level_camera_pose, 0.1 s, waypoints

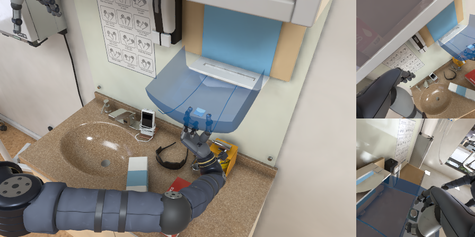R 63 595 678, 14 -97 22, -85 0 53, 31, tips 16 15 124, 15 78 125, 6 43 70, -10 41 62, -22 40 55. L -348 298 696, 0 100 0, -53 0 -85, 96, tips 15 12 123, 21 -106 124, 4 -106 125, -13 -107 122, -28 -104 102. Camera 1042, 0 67 74, 100 0 0
R516649419514403522415500553031t500500500i500500500m500500500r500500500l500500500 L413575424500600500447500415096t500500500i500500500m500500500r500500500l500500500

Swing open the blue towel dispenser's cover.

R514651420514403522415500553003t500524496i502481497m500500501l501499502
